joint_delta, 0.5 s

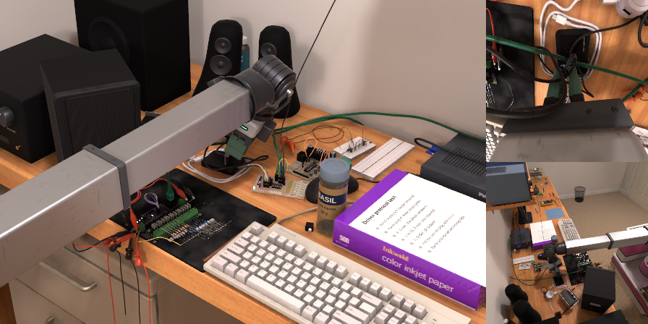R joints 92 93 290 284 22 -101 74, -36 -1089 805, 37 13 -92, 29 -96 -2, 10. Camera -924 -2 1661, 53 -66 -53, -78 -63 1

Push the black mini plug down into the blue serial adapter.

R485502505505427469507491
